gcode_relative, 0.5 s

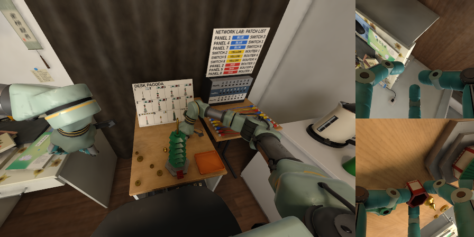R 522 -131 41, -21 44 -87, -38 79 49, 26, tips 0 -15 133, 20 11 147, -22 11 148. L 410 238 289, 32 46 -83, -46 -69 -56, 29, tips 0 14 133, 23 -13 147, -23 -13 147. Base. Camera 109 -21 613, 73 -18 -66, -24 -97 0

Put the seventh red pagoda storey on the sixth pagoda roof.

T1 G91 G1 X-17.0 Y-9.7 Z125.2 A0.1 B0.1 C0.2 S10.8
T2 G91 G1 X0.0 Y0.0 Z0.0 A0.0 B0.0 C0.0 S28.1
